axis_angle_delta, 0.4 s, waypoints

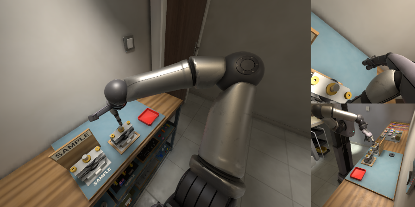R 462 -157 223, 0 0 -100, 99 -14 0, 81, tips 13 -11 103, 20 89 104, 5 90 105, -8 34 56. Base. Camera 111 -59 584, 54 -51 -67, -69 -73 0

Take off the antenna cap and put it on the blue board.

position: 0.3 -0.2 -2.9; rotation: 0.02 -0.32 -0.95 0.8; gripper: 6.2; thumb: 0.0 1.2 0.1; index: 0.0 -1.5 0.1; middle: 0.0 -1.2 0.0; ring: 0.0 0.0 0.0
base: -0.1 0.0 0.0
